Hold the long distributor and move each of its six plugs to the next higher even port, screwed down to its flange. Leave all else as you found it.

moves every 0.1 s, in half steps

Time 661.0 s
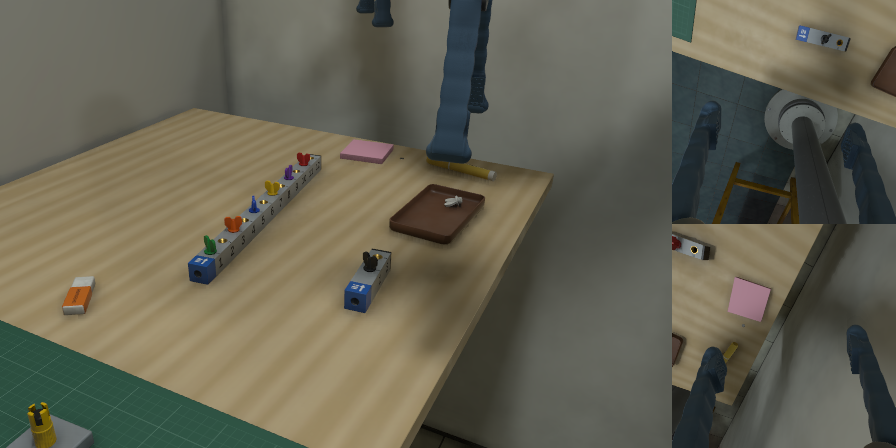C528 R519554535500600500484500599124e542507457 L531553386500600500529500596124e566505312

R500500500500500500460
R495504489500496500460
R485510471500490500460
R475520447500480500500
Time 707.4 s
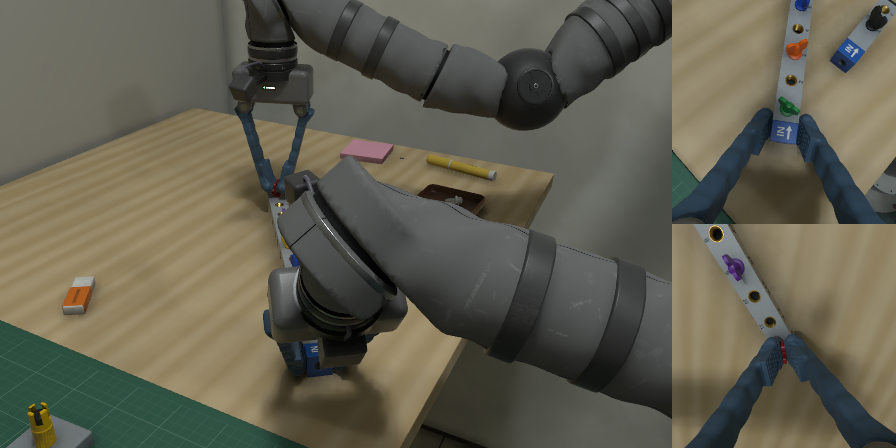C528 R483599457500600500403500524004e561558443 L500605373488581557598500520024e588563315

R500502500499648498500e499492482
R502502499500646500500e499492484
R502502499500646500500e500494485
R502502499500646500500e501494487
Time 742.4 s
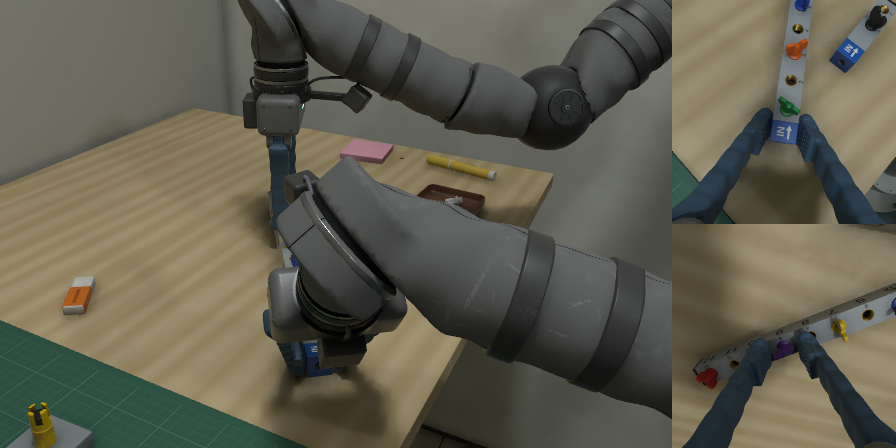C528 R487600435500600500486500401029e567561434 L500605373489581557598500519024e588563315

R500500500500650500500e501496489
R500500500502650499500e501498496
R500500500502650499500e501498496
R500500500502650499500e501494489
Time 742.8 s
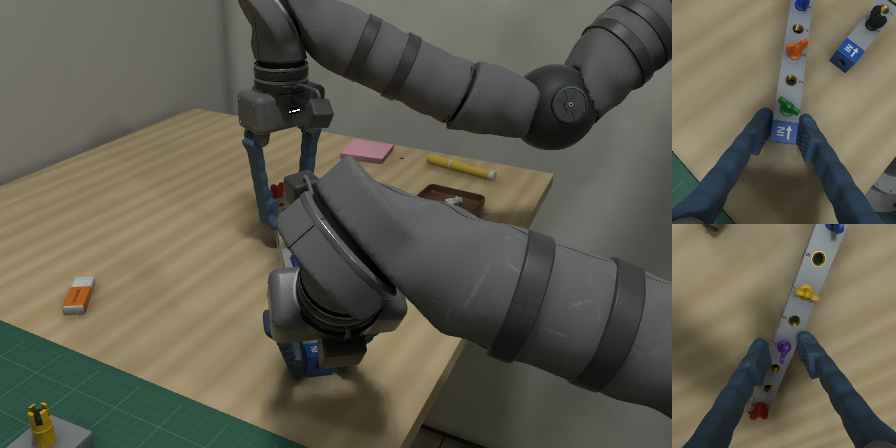C528 R487600435500600500417500444029e567560432 L500605373489581557598500519024e588563315

R500500500500650500500e502494485
R500500500500650500500e502494485
R500500500500650500500e501494487
R500500500500650500500e501494489
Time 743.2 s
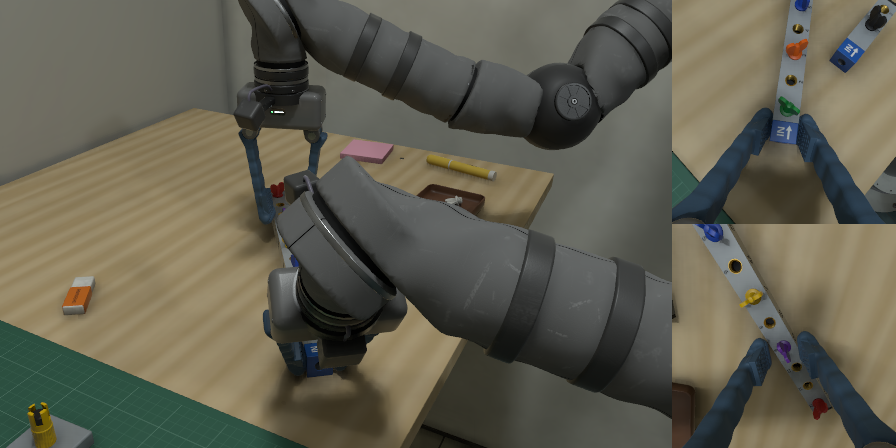C528 R487600435500600500403500524029e567560430 L500605373489581557598500519024e588563315

R500500500500650500500e501496489
R500500500500650500500e501496489
R500500500500650500500e500496492
R500500500500650500500e500496492
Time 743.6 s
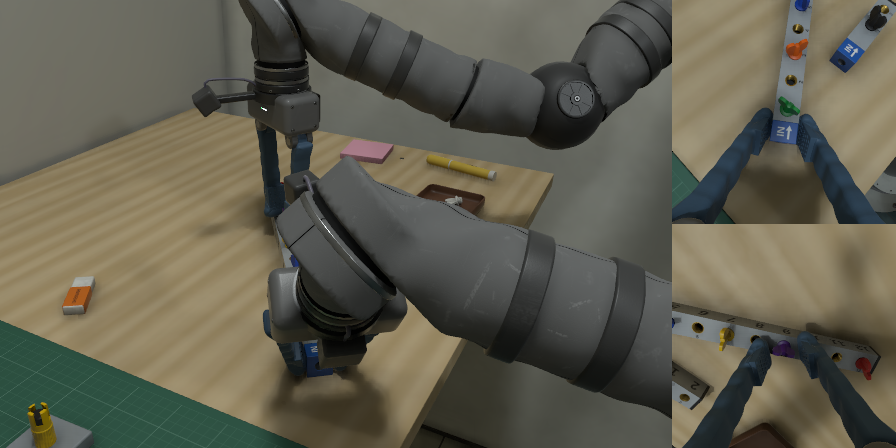C528 R487600435500600500453500588029e567559428 L500605373489581557598500519024e588563315

R500500500500650500500e500496494
R500500500500650500500e500496494
R500500500500650500500e500496494
R500500500500642500500e500496494
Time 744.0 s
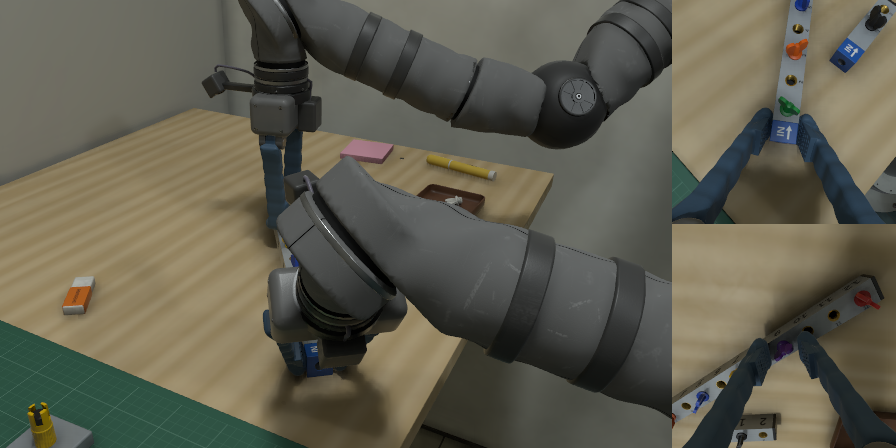C528 R487600435500600500534500594029e567558427 L500605373489581557598500519024e588563315

R500500500500604500500e501498496
hold
hold
R499500498500506500471
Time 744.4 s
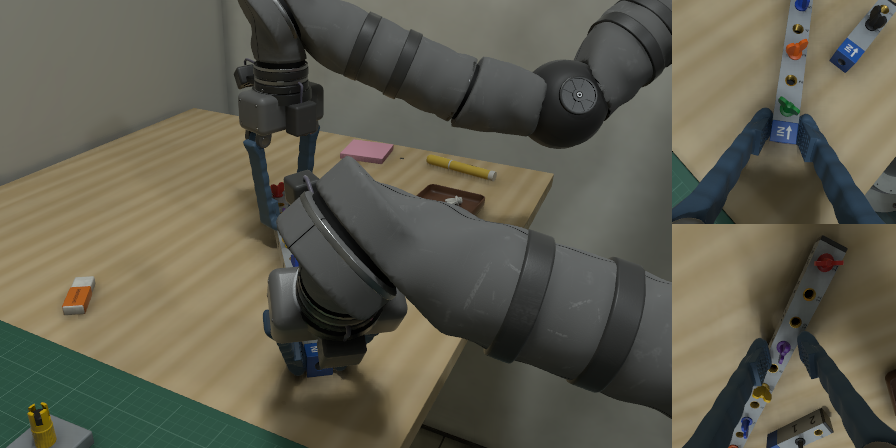C528 R487600435500600500572500570029e567558427 L500605373489581557598500519024e588563315

hold
R500500500500500500500
R500498500
hold
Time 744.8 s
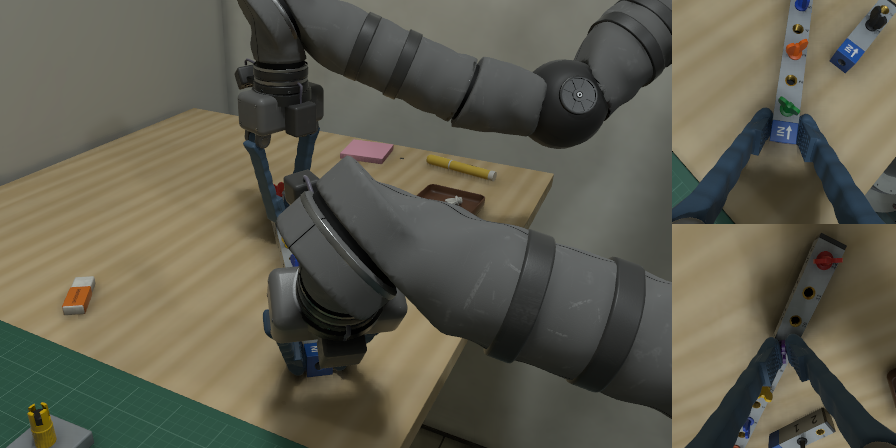C528 R487600435500600500572500569005e567558427 L500605373488581557598500520024e588563315

hold
hold
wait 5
R500496500500454500500
R500496500500406500500
